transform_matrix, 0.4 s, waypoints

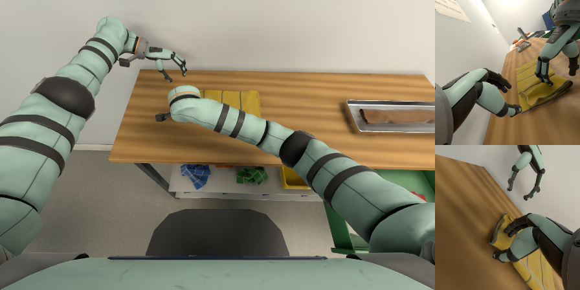R 512 93 881, 10 1 -99, 99 4 11, 44, tips 13 11 105, 18 67 105, 3 68 105. L 625 146 938, -17 -36 -92, -24 92 -32, 40, tips 13 -13 104, 18 -65 105, 3 -66 105. Base. Head 0 55. Camera 127 1 1354, 47 0 -88, 0 -100 0
right matrix: -0.042 0.994 0.105 0.512 0.999 0.042 0.005 0.093 0.001 0.105 -0.994 0.881; gripper: 0.044; thumb: 0.013 0.011 0.105; index: 0.018 0.067 0.105; middle: 0.003 0.068 0.105
left matrix: -0.958 -0.236 -0.165 0.625 -0.164 0.918 -0.360 0.146 0.237 -0.317 -0.918 0.938; gripper: 0.040; thumb: 0.013 -0.013 0.104; index: 0.018 -0.065 0.105; middle: 0.003 -0.066 0.105
base: 0.000 0.000 0.000
head: 0.001 0.959

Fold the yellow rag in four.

right matrix: -0.043 0.995 0.092 0.510 0.999 0.043 0.004 0.089 0.000 0.092 -0.996 0.864; thumb: 0.013 0.012 0.105
left middle: 0.003 -0.065 0.105
head: -0.001 0.959
